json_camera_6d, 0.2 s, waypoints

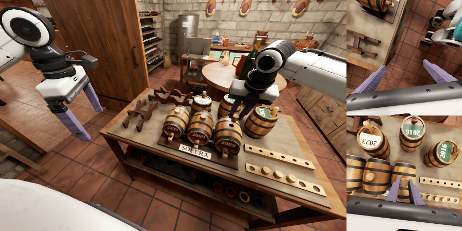R 269 1 496, 9 55 83, 94 23 -26, 27. L -280 20 400, 0 74 67, 18 66 -73, 128. Base. Head 20 42. Camera 554, 0 -74 -67
{"right": {"position": [0.269, 0.001, 0.496], "rotation": [0.332, -0.801, 0.499, 0.939, 0.230, -0.256], "gripper": 0.027}, "left": {"position": [-0.280, 0.020, 0.400], "rotation": [0.984, -0.115, 0.133, 0.176, 0.659, -0.732], "gripper": 0.128}, "base": [0.000, 0.000, 0.000], "head": [0.349, 0.734]}

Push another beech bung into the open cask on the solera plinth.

{"right": {"position": [0.269, 0.007, 0.500], "rotation": [0.332, -0.800, 0.499, 0.939, 0.229, -0.256], "gripper": 0.000}, "left": {"position": [-0.281, 0.020, 0.401], "rotation": [0.984, -0.115, 0.133, 0.176, 0.658, -0.732], "gripper": 0.128}, "base": [0.000, 0.000, 0.000], "head": [0.349, 0.734]}
